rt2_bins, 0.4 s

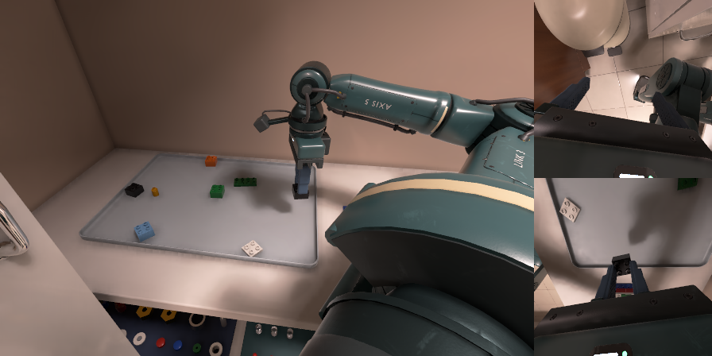R 304 -441 886, -1 0 -100, 70 -72 -1, 24. L 133 283 528, 0 13 -99, 13 -98 -13, 110. Base. Head -50 36. Camera 86 -67 1208, 52 -62 -58, -77 -64 0

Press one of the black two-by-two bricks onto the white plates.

0 65 85 126 127 127 103 224 128 128 128 128 128 128 0 128 128 128 128 128
